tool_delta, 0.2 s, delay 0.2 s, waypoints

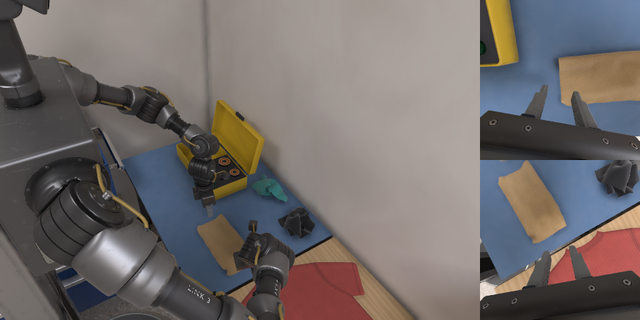R 66 945 621, 2 90 43, 96 -13 23, 33. L -90 998 881, 8 100 1, 27 -2 -96, 42. Base. Camera 1072, 2 65 76, 100 -3 0

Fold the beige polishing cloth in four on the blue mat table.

R497507491499499504500 L505499498501495484500 B500500500
